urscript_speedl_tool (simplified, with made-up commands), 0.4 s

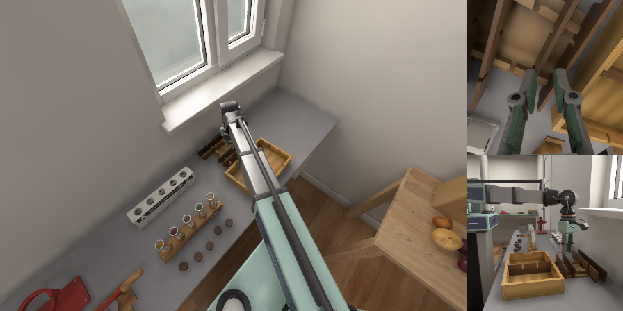R -17 758 562, 0 100 0, 97 0 -25, 20. Base. Head 44 57. Camera 856, 0 84 55, 100 0 0

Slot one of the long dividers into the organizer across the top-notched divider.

speedl(in_tool([0.029, -0.133, 0.024, 0.00, 0.02, 0.90]), a=5)
rq_move(202)
set_base([0.000, 0.000, 0.000])
set_head([0.00, 0.00])
